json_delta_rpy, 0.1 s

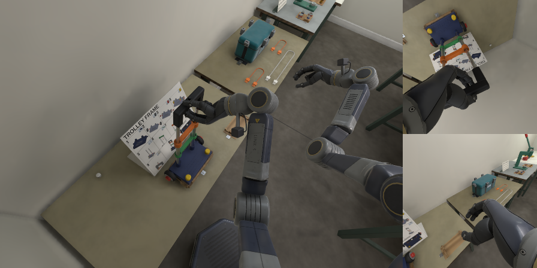R 561 -500 428, 37 52 -77, 82 -58 0, 34, tips 15 22 125, 24 71 125, 6 72 125, -10 40 66, -22 39 60. L 596 49 519, 77 64 0, 1 -1 100, 18, tips 15 -30 124, 23 -63 125, 6 -63 124, -10 -43 56, -22 -41 51. Base. Camera 270 245 1016, 38 -33 -87, -51 -86 10

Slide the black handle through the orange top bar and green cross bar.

{"left": {"position": {"x": 0.8, "y": 0.1, "z": -14.5}, "grip": 0.03, "thumb": {"thumb_x": -1.7, "thumb_y": -0.1, "thumb_z": -0.6}}}
